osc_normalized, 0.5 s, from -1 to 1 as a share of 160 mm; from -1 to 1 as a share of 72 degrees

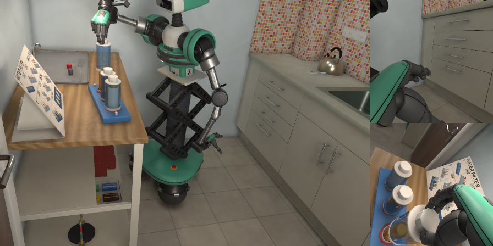R 543 13 1144, 1 -1 -100, 74 68 1, 36, tips 14 20 124, 24 71 125, 6 71 126, -10 43 56, -22 42 51. L -112 350 508, -77 31 -55, 60 63 -48, 96, tips 15 12 123, 21 -106 124, 4 -106 125, -13 -107 122, -28 -104 102. Base. Camera 1288 1376 1532, -63 -62 -47, -74 66 12

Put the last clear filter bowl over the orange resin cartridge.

[-0.004, -0.003, -0.509, 0.000, 0.000, 0.000, 0.56, 0.000, 0.000, 0.000, 0.000, 0.000, 0.000, 0.000, 0.000, 0.000, 0.000, 0.000, 0.000, 0.000, 0.000, 0.000, 0.000, 0.000, 0.000, 0.000, 0.000, 0.000, -1.00, 0.000, 0.000, 0.000, 0.000, 0.000, 0.000, 0.000, 0.000, 0.000, 0.000, 0.000, 0.000, 0.000, 0.000, 0.000, 0.000, 0.000, 0.000]
